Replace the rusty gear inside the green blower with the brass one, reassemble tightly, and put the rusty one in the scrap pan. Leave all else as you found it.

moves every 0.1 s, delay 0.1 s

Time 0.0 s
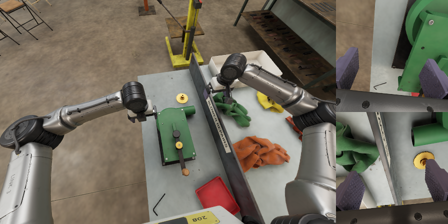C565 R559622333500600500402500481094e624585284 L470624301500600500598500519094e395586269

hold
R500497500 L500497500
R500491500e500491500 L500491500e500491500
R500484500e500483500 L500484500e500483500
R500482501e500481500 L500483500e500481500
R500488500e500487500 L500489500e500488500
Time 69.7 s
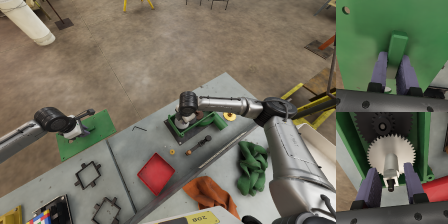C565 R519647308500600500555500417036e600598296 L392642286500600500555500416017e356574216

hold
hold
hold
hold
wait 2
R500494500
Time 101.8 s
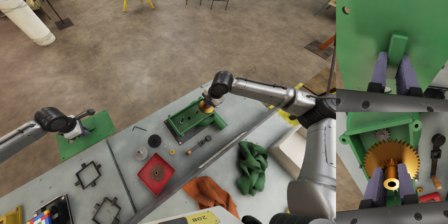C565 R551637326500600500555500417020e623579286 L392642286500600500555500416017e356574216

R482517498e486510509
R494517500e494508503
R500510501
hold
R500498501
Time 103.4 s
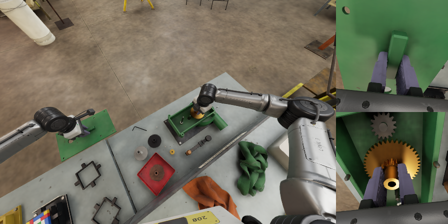C565 R544656325500600500555500417020e615589290 L392642286500600500555500416017e356574216

R500504501
R500501501
hold
hold
R500501501500500500513
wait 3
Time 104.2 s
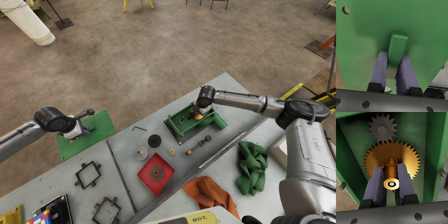C565 R544659325500600500555500417020e614590290 L392642286500600500555500416017e356574216

hold
hold
R499497500
R499491500
R500481500
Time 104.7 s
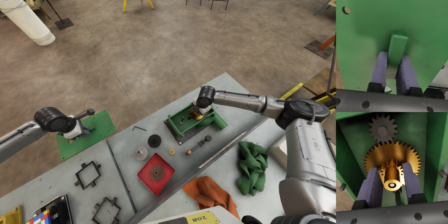C565 R544659325500600500555500417033e614590290 L392642286500600500555500416017e356574216

R500471501
R496466499500500500504
R490466495e499483505
R479468488
R468472482
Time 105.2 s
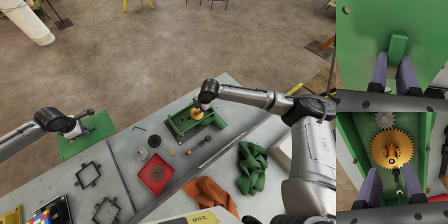C565 R543645324500600500555500417037e616584291 L392642286500600500555500416017e356574216

R460477478
R456481476
R456487475
R455493474
R455502475500500500500
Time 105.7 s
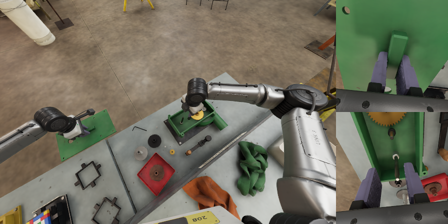C565 R523634313500600500555500417037e604582298 L392642286500600500555500416017e356574216

R456511476e459509514
R458520477
R461526477
R462531478
R463533479
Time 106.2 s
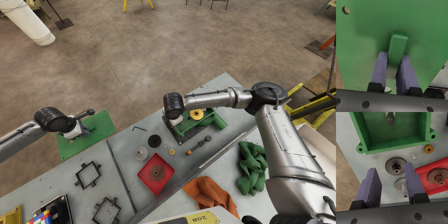C565 R501641300500600500555500417037e583588305 L392642286500600500555500416017e356574216

R464534480
R466536481
R469536482
R472535484
R477528488
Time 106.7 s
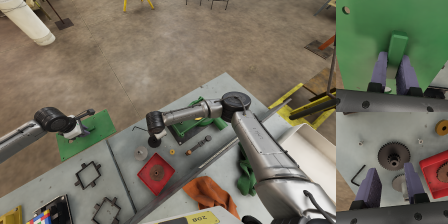C565 R484659289500600500555500417037e563602303 L392642286500600500555500416017e356574216

R485519492
R492510496
hold
hold
hold
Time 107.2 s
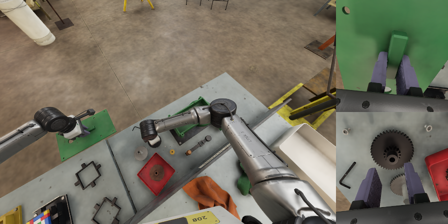C565 R477668285500600500555500417037e555608300 L392642286500600500555500416017e356574216

R499505501
R499512500
R499521499
R500526500
R500525500e497509495
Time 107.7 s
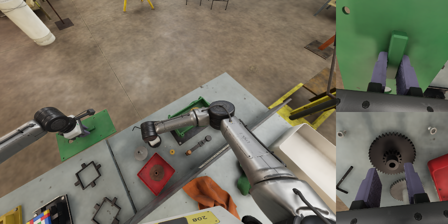C565 R476674285500600500555500417037e555610299 L392642286500600500555500416017e356574216

R500519501
R499513501
R499509501
R499504500
hold
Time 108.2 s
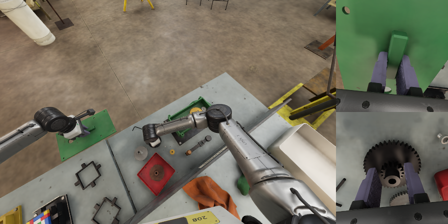C565 R476682285500600500555500417037e554614296 L392642286500600500555500416017e356574216

hold
R500500501500500500462
hold
hold
hold
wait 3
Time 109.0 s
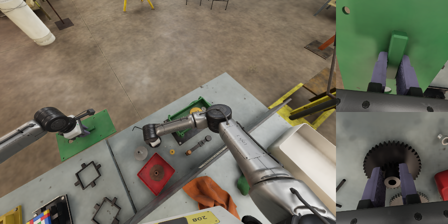C565 R477683285500600500555500417022e554614296 L392642286500600500555500416017e356574216

hold
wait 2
R499493500
R499485500
R499473501
R500463502
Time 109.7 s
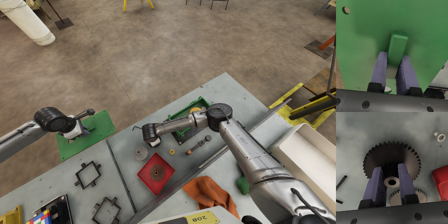C565 R477679285500600500555500417021e554613297 L392642286500600500555500416017e356574216

R503457503
R507455505
R513454509
R519452512
R523451514e525469511
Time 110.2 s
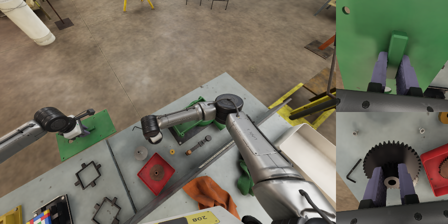C565 R481657287500600500555500417021e559603302 L392642286500600500555500416017e356574216

R524451515e525469509
R525453516e528469507
R527457517
R532465519
R536474521
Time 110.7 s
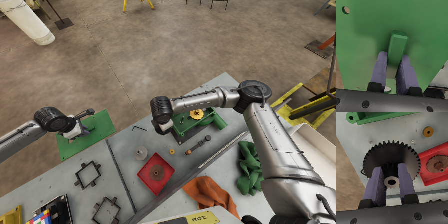C565 R494633295500600500556500417021e573588306 L392642286500600500555500416017e356574216

R541484524
R545491526
R547496527
R547498527
R546501527
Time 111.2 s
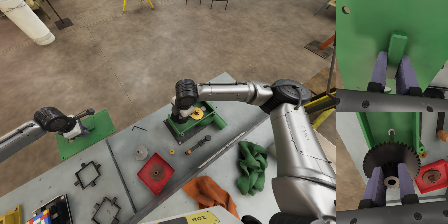C565 R517628308500600500556500417021e596581302 L392642286500600500555500416017e356574216

R541504524
R528514517e521501488
R515524509e510505493
R504532504
R500533501
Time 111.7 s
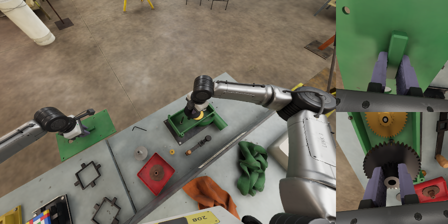C565 R532635317500600500555500417021e610582295 L392642286500600500555500416017e356574216

R499527500
R500518500
R500508501
hold
hold
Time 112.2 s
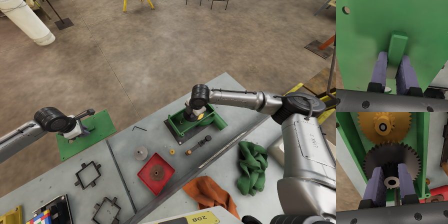C565 R532647317500600500555500417021e609588294 L392642286500600500555500416017e356574216

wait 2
R499501501
R499504501
R500509501
R500512501
R500516500
